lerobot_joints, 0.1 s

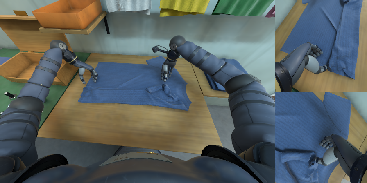R joints 72 39 -67 88 73 -99 52, 538 -199 843, -56 8 -82, 82 -12 -57, 48, tips 15 15 124, 21 78 125, 4 79 125, -13 79 122, -28 80 109. L joints 56 39 -36 71 80 -104 -26, 544 293 839, -47 7 -88, -51 79 34, 47, tips 15 -16 124, 21 -78 125, 4 -78 125, -13 -79 122, -28 -80 110. Torso joints 589. Base. Head -3 54. Camera 123 -3 1290, 58 -3 -81, -5 -100 0
{"right_j1.pos": 71.6, "right_j2.pos": 38.9, "right_j3.pos": -67.0, "right_j4.pos": 87.5, "right_j5.pos": 73.0, "right_j6.pos": -98.8, "right_j7.pos": 52.5, "right_grip.pos": 50, "right_thumb_x.pos": 14.5, "right_thumb_y.pos": 15.0, "right_thumb_z.pos": 124.3, "right_index_x.pos": 21.1, "right_index_y.pos": 78.1, "right_index_z.pos": 125.1, "right_middle_x.pos": 3.8, "right_middle_y.pos": 78.5, "right_middle_z.pos": 125.2, "right_ring_x.pos": -12.5, "right_ring_y.pos": 78.9, "right_ring_z.pos": 121.7, "right_little_x.pos": -27.9, "right_little_y.pos": 80.4, "right_little_z.pos": 109.2, "left_j1.pos": 56.5, "left_j2.pos": 39.1, "left_j3.pos": -35.8, "left_j4.pos": 70.7, "left_j5.pos": 80.0, "left_j6.pos": -104.2, "left_j7.pos": -26.4, "left_grip.pos": 49, "left_thumb_x.pos": 14.6, "left_thumb_y.pos": -15.9, "left_thumb_z.pos": 124.2, "left_index_x.pos": 21.2, "left_index_y.pos": -77.8, "left_index_z.pos": 125.2, "left_middle_x.pos": 3.7, "left_middle_y.pos": -77.9, "left_middle_z.pos": 125.0, "left_ring_x.pos": -12.8, "left_ring_y.pos": -78.8, "left_ring_z.pos": 121.6, "left_little_x.pos": -27.9, "left_little_y.pos": -80.4, "left_little_z.pos": 109.5, "t1.pos": 589.3, "forward.pos": 0.0, "left.pos": 0.0, "turn_left.pos": 0.0, "pan.pos": -2.8, "tilt.pos": 54.5}

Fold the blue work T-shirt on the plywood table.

{"right_j1.pos": 71.7, "right_j2.pos": 38.9, "right_j3.pos": -66.9, "right_j4.pos": 87.7, "right_j5.pos": 72.9, "right_j6.pos": -98.8, "right_j7.pos": 52.6, "right_grip.pos": 51, "right_thumb_x.pos": 14.7, "right_thumb_y.pos": 15.5, "right_thumb_z.pos": 124.3, "right_index_x.pos": 21.1, "right_index_y.pos": 77.8, "right_index_z.pos": 125.1, "right_middle_x.pos": 3.8, "right_middle_y.pos": 78.0, "right_middle_z.pos": 125.2, "right_ring_x.pos": -12.5, "right_ring_y.pos": 78.6, "right_ring_z.pos": 121.7, "right_little_x.pos": -27.9, "right_little_y.pos": 80.6, "right_little_z.pos": 109.2, "left_j1.pos": 56.3, "left_j2.pos": 39.3, "left_j3.pos": -35.7, "left_j4.pos": 71.3, "left_j5.pos": 79.8, "left_j6.pos": -103.7, "left_j7.pos": -25.8, "left_grip.pos": 49, "left_thumb_x.pos": 14.7, "left_thumb_y.pos": -16.4, "left_thumb_z.pos": 124.2, "left_index_x.pos": 21.1, "left_index_y.pos": -77.4, "left_index_z.pos": 125.2, "left_middle_x.pos": 3.7, "left_middle_y.pos": -77.4, "left_middle_z.pos": 124.9, "left_ring_x.pos": -12.7, "left_ring_y.pos": -79.0, "left_ring_z.pos": 121.7, "left_little_x.pos": -27.8, "left_little_y.pos": -79.9, "left_little_z.pos": 109.5, "t1.pos": 589.3, "forward.pos": 0.0, "left.pos": 0.0, "turn_left.pos": 0.0, "pan.pos": -2.7, "tilt.pos": 54.5}
